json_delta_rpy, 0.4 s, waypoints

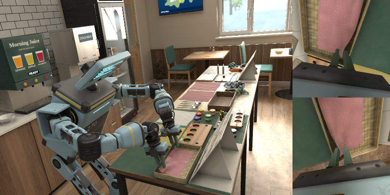R 581 -132 47, 21 -2 -98, 98 -5 21, 15. L 591 68 46, 20 -2 -98, -98 6 -20, 15. Base. Camera 991 -1041 769, -42 85 -33, 91 40 -12

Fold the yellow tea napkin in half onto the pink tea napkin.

{"right": {"position": {"x": -20.3, "y": 0.8, "z": 42.8}, "rotation": {"roll": 0.0, "pitch": 0.0, "yaw": -0.1}, "grip": 0.30}, "left": {"position": {"x": -19.8, "y": 1.0, "z": 43.2}, "rotation": {"roll": 0.0, "pitch": -0.1, "yaw": 0.0}, "grip": 0.30}, "base": {"forward": -0.2, "left": -0.2, "turn_left": 0.0}}
